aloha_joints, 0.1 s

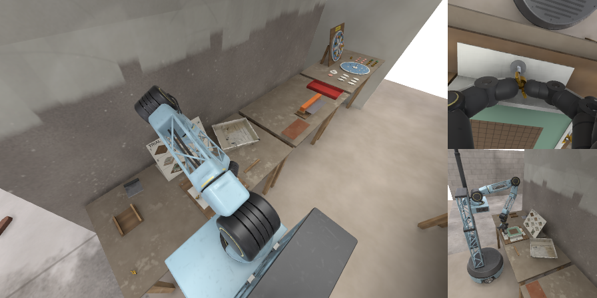R joints 0 71 -32 140 -55 -43 -67, 329 -183 56, 1 6 -100, -20 98 5, 6, tips 0 -17 159, 30 107 171, 0 12 161, -30 100 174. Torso joints 785. Base. Head -43 50. Camera -3 151 1082, 47 -44 -77, -68 -73 0
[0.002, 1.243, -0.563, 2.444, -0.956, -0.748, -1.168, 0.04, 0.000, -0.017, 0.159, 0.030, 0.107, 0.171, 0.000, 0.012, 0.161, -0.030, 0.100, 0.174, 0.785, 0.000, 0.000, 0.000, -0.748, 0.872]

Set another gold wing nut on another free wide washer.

[0.008, 1.257, -0.564, 2.441, -0.949, -0.759, -1.178, 0.00, 0.000, -0.013, 0.157, 0.030, 0.107, 0.171, 0.000, 0.006, 0.158, -0.030, 0.100, 0.174, 0.785, 0.000, 0.000, 0.000, -0.747, 0.872]
